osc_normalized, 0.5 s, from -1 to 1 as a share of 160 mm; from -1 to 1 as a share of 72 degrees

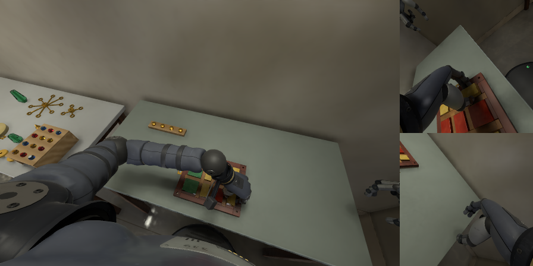R 358 -444 164, 0 0 -100, 94 35 0, 54, tips 15 12 124, 24 81 126, 6 81 126, -10 40 66, -21 39 59. L 303 -54 40, 0 6 -100, 0 100 6, 23, tips 15 -25 124, 24 -62 125, 6 -63 125, -10 -42 56, -22 -41 51. Base. Camera 121 20 634, 58 17 -80, 28 -96 0

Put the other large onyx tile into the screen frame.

[0.000, 0.000, 0.000, 0.000, 0.000, 0.000, -0.12, 0.000, 0.000, 0.000, 0.000, 0.000, 0.000, 0.000, 0.000, 0.000, 0.000, 0.000, 0.000, 0.000, 0.000, 0.000, -0.008, 0.014, -0.020, -0.035, -0.022, 0.007, 0.83, 0.000, 0.000, 0.000, 0.000, 0.000, 0.000, 0.000, 0.000, 0.000, 0.000, 0.000, 0.000, 0.000, 0.000, 0.000, 0.000, 0.000, 0.000]
